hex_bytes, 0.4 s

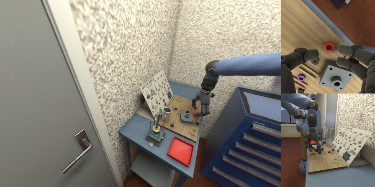R 435 554 576, 0 100 1, 12 1 -99, 38, tips 0 -31 159, 15 29 160, -15 29 160. Base. Camera 618, 0 56 83, 100 1 0

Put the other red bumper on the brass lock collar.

8078059A1800800800C00800800800800800800800800800800800800
